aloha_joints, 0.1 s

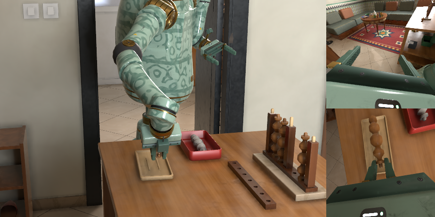R joints -23 72 17 50 143 -125 61, 166 -648 69, -19 52 -83, 91 41 5, 22. L joints -17 112 -72 118 39 89 126, 238 429 168, 79 -53 -31, -61 -73 -30, 110. Torso joints 339. Base. Camera 502 -2012 633, -22 93 -29, 97 23 0
[-0.293, 1.960, -1.255, 2.051, 0.682, 1.561, 2.191, 1.00, -0.404, 1.250, 0.302, 0.878, 2.492, -2.177, 1.068, 0.20, 0.339, 0.000, 0.000, 0.000]

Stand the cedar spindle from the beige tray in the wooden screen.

[-0.293, 1.963, -1.256, 2.053, 0.682, 1.561, 2.191, 1.00, -0.453, 1.235, 0.495, 0.978, 2.442, -2.134, 0.944, 0.00, 0.339, 0.000, 0.000, 0.000]
